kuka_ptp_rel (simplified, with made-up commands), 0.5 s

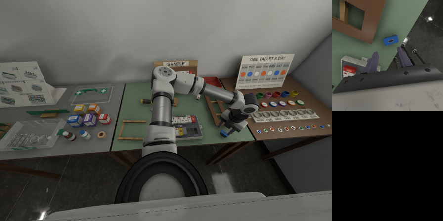R joints -2 96 101 112 88 79 -56, 518 -363 76, 0 1 -100, -80 -60 -1, 52. Torso joints 662. Base. Head -4 53. Camera 244 -6 646, 61 -5 -79, -8 -100 0

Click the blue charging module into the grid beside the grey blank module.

PTP_REL {A1 3.38, A2 -1.13, A3 1.00, A4 -3.28, A5 0.76, A6 -0.43, A7 -3.29}
